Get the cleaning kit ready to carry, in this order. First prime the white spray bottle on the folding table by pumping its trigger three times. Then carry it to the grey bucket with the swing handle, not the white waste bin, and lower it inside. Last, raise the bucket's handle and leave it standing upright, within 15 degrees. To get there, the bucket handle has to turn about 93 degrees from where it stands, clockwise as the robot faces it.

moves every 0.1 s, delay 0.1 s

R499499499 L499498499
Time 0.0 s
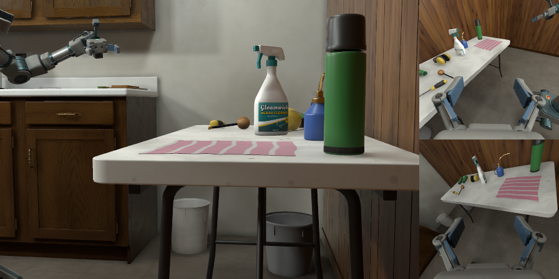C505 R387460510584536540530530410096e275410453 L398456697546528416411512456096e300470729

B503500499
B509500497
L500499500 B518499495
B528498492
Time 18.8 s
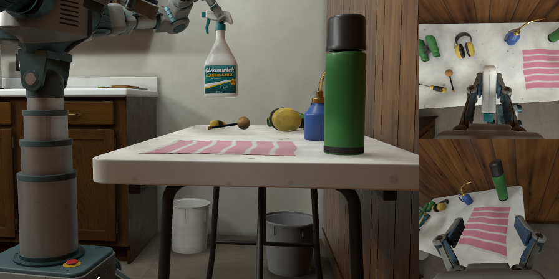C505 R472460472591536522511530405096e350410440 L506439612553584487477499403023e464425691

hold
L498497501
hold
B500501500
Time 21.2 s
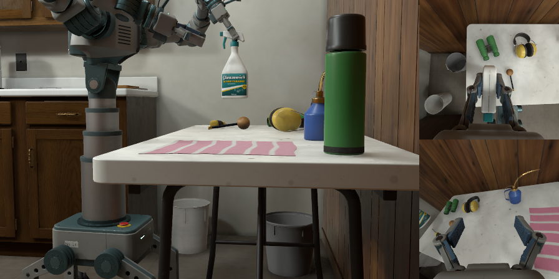C505 R492460576590536524513530405096e371410537 L524439717553584488480499402023e479425791

B497567502
B497564502
B497561502
B498557502
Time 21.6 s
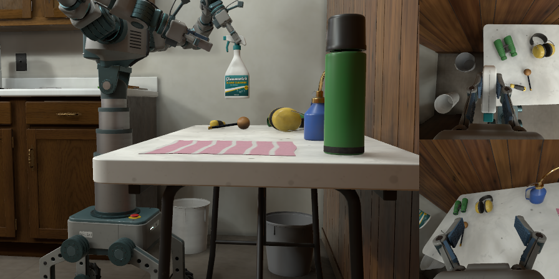C505 R498460606590536524513530405096e376410567 L529439747553584489480499402023e483425821

B498553502
B498548502
B498544501
B499539501
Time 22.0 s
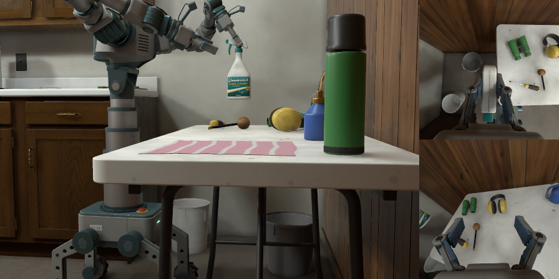C505 R502460627590536524514530405096e381410590 L532439768553584489481499402023e486425845

B499533501
B499527501
B499521501
B499514500
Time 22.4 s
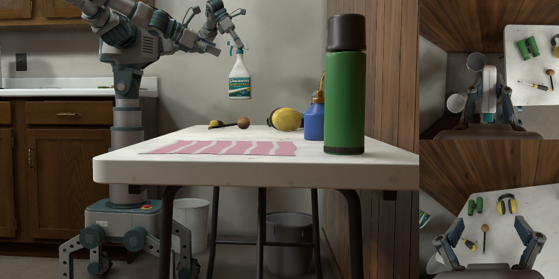C505 R504460642590536525514530406096e384410605 L534439784553584489481499402023e489425860

B500507500
hold
hold
hold
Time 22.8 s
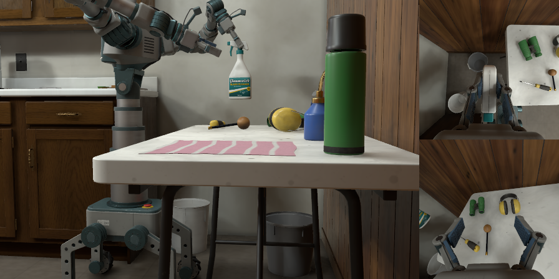C505 R505460646590536525514530406096e384410609 L535439787553584489481499402023e490425863

hold
hold
hold
hold
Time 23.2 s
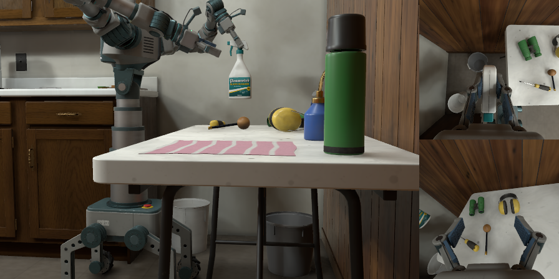C505 R505460645590536525514530406096e385410609 L535439786553584489481499402023e489425864

hold
hold
L512497506
L527497511
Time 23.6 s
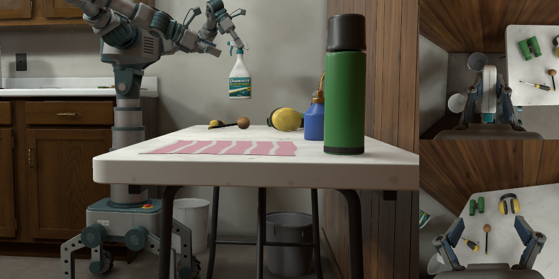C505 R505460646590536525514530406096e385410609 L535439787553584489481499402023e489425864

L538498515500501500500
L543498517
L545498518500501499500
L545497518
